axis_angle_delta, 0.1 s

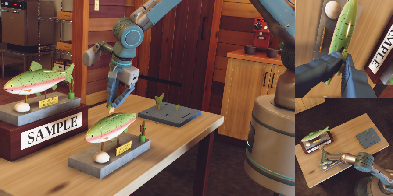R 620 232 199, 22 -17 -96, 94 -22 25, 5. Base. Camera 218 1286 547, 25 -93 -27, -96 -28 8

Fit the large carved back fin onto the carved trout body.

position: 0.0 -0.2 0.1; gripper: 0.0
base: 0.0 0.0 0.0
